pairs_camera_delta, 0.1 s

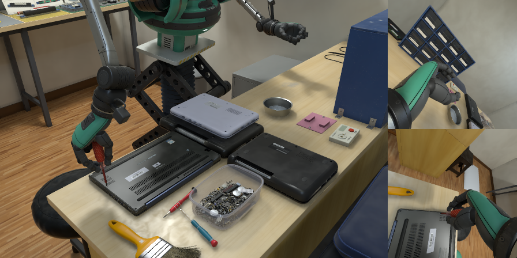R -223 83 835, 16 75 64, -92 36 -18, 10, tips 16 32 124, 24 58 125, 6 56 125, -10 43 56, -22 42 51. L 374 -357 1317, -19 52 -83, -98 -5 20, 42, tips 15 -18 124, 23 -75 126, 6 -75 125, -10 -40 66, -21 -39 60. Base. Camera 584, -2 -86 -51

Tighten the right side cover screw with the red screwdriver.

R: position x=+0 y=+1 z=+2 rotation rx=+0.9 ry=+18.6 rz=+11.5 grip=-9 thumb thumb_x=+2 thumb_y=+16 thumb_z=-5 index index_x=-1 index_y=-9 index_z=-3 middle middle_x=+0 middle_y=-4 middle_z=-2 ring ring_x=+0 ring_y=+0 ring_z=+0 little little_x=+0 little_y=+0 little_z=+0 | L: position x=+0 y=+0 z=-1 grip=+1 thumb thumb_x=+0 thumb_y=+0 thumb_z=+0 index index_x=+0 index_y=+0 index_z=+0 middle middle_x=+0 middle_y=+0 middle_z=+0 ring ring_x=+0 ring_y=+0 ring_z=+0 little little_x=+0 little_y=+0 little_z=+0 | base forward=+0 left=+0 turn_left=+0.0
